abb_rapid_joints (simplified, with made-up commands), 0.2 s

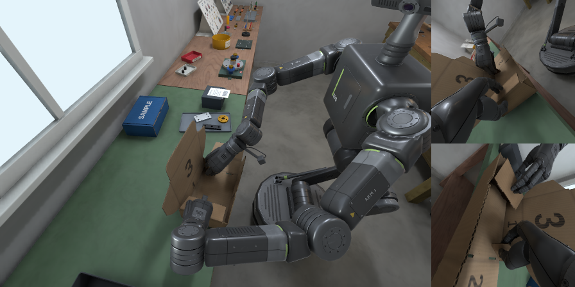R joints 76 -8 -91 72 31 -63 26, 525 187 834, 41 -25 -88, 54 84 1, 0, tips 13 42 121, 18 54 124, 7 53 123, -10 43 56, -22 41 51. L joints 58 44 -24 50 89 -103 -108, 535 407 871, 21 -11 -97, 17 98 -7, 34, tips 18 -50 120, 21 -100 124, 5 -98 125, -10 -40 66, -21 -39 60. Torso joints 264. Base. Camera 457 626 1489, 8 -66 -74, -99 -12 0
T_ROB_R: MoveAbsJ [75.6,-8.1,-91.5,72.2,30.6,-62.8,26.1], v10, fine, tool0;
T_ROB_R: g_MoveTo 0.0;
T_ROB_R: Set_thumb [13.2,41.9,120.8];
T_ROB_R: Set_index [17.8,53.8,123.8];
T_ROB_R: Set_middle [7.0,52.9,122.8];
T_ROB_R: Set_ring [-9.9,43.1,55.9];
T_ROB_R: Set_little [-21.6,41.5,51.0];
T_ROB_L: MoveAbsJ [58.3,44.0,-23.6,50.4,88.7,-103.0,-107.5], v10, fine, tool0;
T_ROB_L: g_MoveTo 33.9;
T_ROB_L: Set_thumb [18.2,-50.2,119.8];
T_ROB_L: Set_index [20.5,-100.2,124.4];
T_ROB_L: Set_middle [4.5,-98.1,124.9];
T_ROB_L: Set_ring [-9.7,-40.1,65.8];
T_ROB_L: Set_little [-21.1,-38.9,59.8];
Set_torso [263.7];
Set_base [0.0,0.0,0.0];

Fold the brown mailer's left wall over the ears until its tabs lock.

T_ROB_R: MoveAbsJ [75.5,-8.2,-91.6,71.9,30.7,-62.8,26.0], v10, fine, tool0;
T_ROB_R: Set_thumb [18.1,73.0,102.8];
T_ROB_R: Set_index [20.0,37.0,114.9];
T_ROB_R: Set_middle [4.7,37.9,113.7];
T_ROB_R: Set_ring [-10.1,43.3,55.7];
T_ROB_R: Set_little [-21.2,41.5,51.0];
T_ROB_L: MoveAbsJ [58.2,44.0,-23.7,50.8,88.5,-102.9,-107.4], v10, fine, tool0;
T_ROB_L: g_MoveTo 43.5;
T_ROB_L: Set_thumb [15.2,-40.2,123.7];
T_ROB_L: Set_index [21.7,-96.9,125.3];
T_ROB_L: Set_middle [4.5,-97.8,124.9];
T_ROB_L: Set_ring [-9.8,-40.7,65.2];
T_ROB_L: Set_little [-20.8,-38.8,59.8];
